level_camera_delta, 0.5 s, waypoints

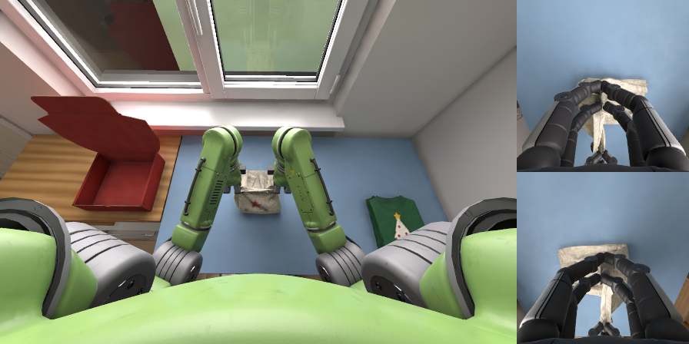R 81 622 268, 0 100 0, 0 0 -100, 0, tips 18 -3 147, 18 6 148, -18 4 146, -18 -11 148. L -88 621 269, -1 100 -1, 0 1 100, 0, tips 18 2 147, 18 -7 148, -18 -8 147, -18 8 148. Base. Head 0 62. Camera 750, 0 89 46, 100 0 0

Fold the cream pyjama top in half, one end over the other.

R500497494501500500500t500531478i500455464m500460468r500545467 L500497494501500500500t500469478i500544465m500544466r500455465 B527500500
